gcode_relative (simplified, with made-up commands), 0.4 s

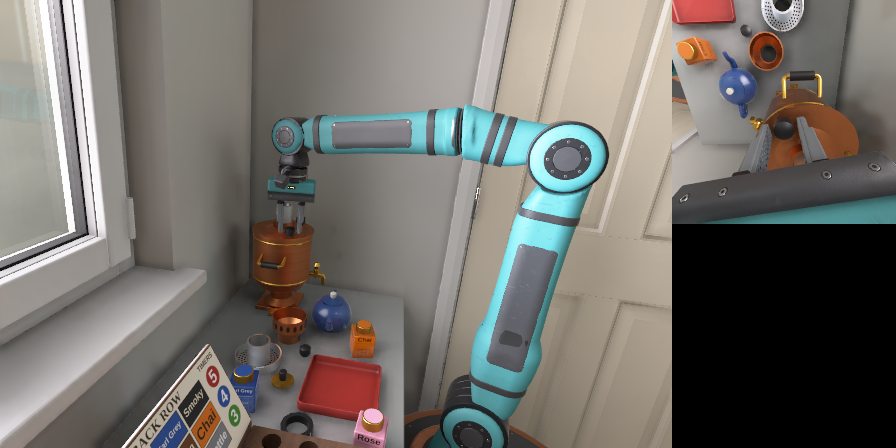R 556 99 244, 0 0 -100, 79 61 0, 35. Camera -66 806 558, 54 -79 -30, -81 -58 8

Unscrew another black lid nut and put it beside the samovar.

G91 G1 X0.0 Y-0.4 Z-0.1 A0.1 B0.0 C-1.5 S0.0
